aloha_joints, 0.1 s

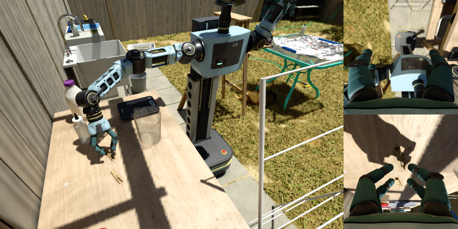R joints 42 94 -55 47 -59 71 29, 353 -740 929, 37 6 -93, -16 99 0, 28, tips 19 -22 131, 19 22 131, -19 22 131, -19 -22 131. L joints 168 24 -112 81 -22 115 -31, 279 100 1346, 0 0 -100, 0 -100 0, 112, tips 19 66 131, 19 -66 131, -19 -66 131, -19 66 131. Torso joints 672. Camera 935 -671 1513, -73 29 -62, 38 92 -3
[2.933, 0.421, -1.946, 1.418, -0.383, 2.012, -0.534, 1.00, 0.019, 0.066, 0.131, 0.019, -0.066, 0.131, -0.019, -0.066, 0.131, -0.019, 0.066, 0.131, 0.725, 1.645, -0.961, 0.816, -1.028, 1.233, 0.508, 0.25, 0.019, -0.022, 0.131, 0.019, 0.022, 0.131, -0.019, 0.022, 0.131, -0.019, -0.022, 0.131, 0.672]

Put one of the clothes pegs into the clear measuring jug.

[2.933, 0.422, -1.946, 1.420, -0.383, 2.011, -0.534, 1.00, 0.019, 0.066, 0.131, 0.019, -0.066, 0.131, -0.019, -0.066, 0.131, -0.019, 0.066, 0.131, 0.722, 1.634, -0.962, 0.807, -1.035, 1.228, 0.496, 0.19, 0.019, -0.021, 0.131, 0.019, 0.020, 0.131, -0.019, 0.020, 0.131, -0.019, -0.020, 0.131, 0.672]
